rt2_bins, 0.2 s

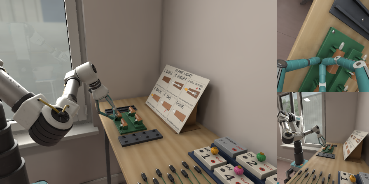R 548 -20 37, 43 5 -90, 90 -5 42, 3, tips 0 -13 200, 5 1 197, -5 2 198. Base. Camera 347 -911 492, 34 88 -33, 94 -35 0

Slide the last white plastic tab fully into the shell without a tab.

0 128 129 128 128 128 126 255 128 128 128 128 128 128 128 128 128 128 128 128
